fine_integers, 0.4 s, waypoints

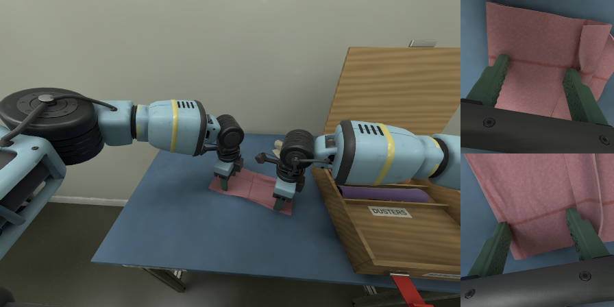R 491 -127 14, 2 -2 -100, 95 -32 2, 60. L 549 41 15, 2 -1 -100, 95 -32 2, 60. Base. Head 5 42. Camera 206 7 450, 74 6 -67, 9 -100 0
49066,-12666,1446,25306,18187,32,6035,54859,4143,1490,25388,18190,229,6041,0,0,0,860,7319

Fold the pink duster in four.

50109,-13112,1150,25335,18180,66,8009,55879,3750,1408,25384,18154,249,8002,2,2,0,843,7316
